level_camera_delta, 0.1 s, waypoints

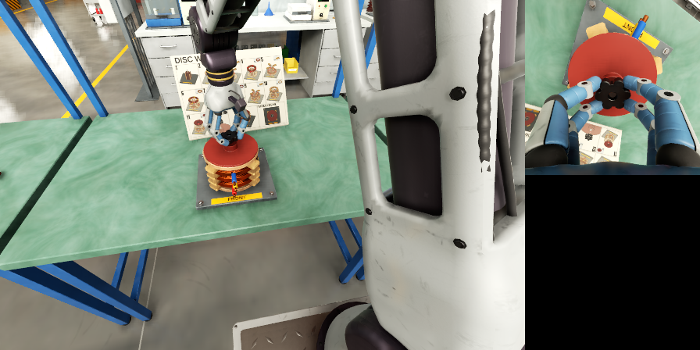R -93 356 498, 1 100 0, -78 0 -62, 27, tips 19 -22 147, 18 21 146, -18 22 146, -18 -21 146. Base. Camera 1374, 0 72 69, 100 0 0

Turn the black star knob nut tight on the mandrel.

R499500500500562500486t500512496i500486495m500485495r500514495 B500500500
